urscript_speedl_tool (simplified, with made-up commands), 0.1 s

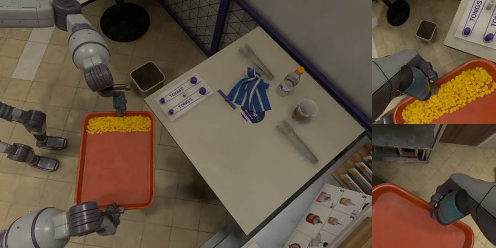R -250 1021 9, -2 82 57, 2 58 -82, 0, tips 22 55 151, 33 76 153, 9 75 153. L -263 1021 411, 1 81 -58, 2 -58 -81, 0, tips 22 -55 151, 33 -74 154, 8 -73 153. Base. Camera 1884, 3 94 33, 100 -3 0

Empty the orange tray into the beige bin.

right: speedl(in_tool([0.000, 0.000, 0.000, 0.00, 0.00, 0.00]), a=5)
right: rq_move(255)
right: set_thumb([0.000, 0.000, 0.000])
right: set_index([0.000, 0.000, 0.000])
right: set_middle([0.000, 0.000, 0.000])
left: speedl(in_tool([0.000, 0.000, 0.000, 0.00, 0.00, 0.00]), a=5)
left: rq_move(255)
left: set_thumb([0.000, 0.000, 0.000])
left: set_index([0.000, 0.000, 0.000])
left: set_middle([0.000, 0.000, 0.000])
set_base([-0.077, 0.108, -0.14])
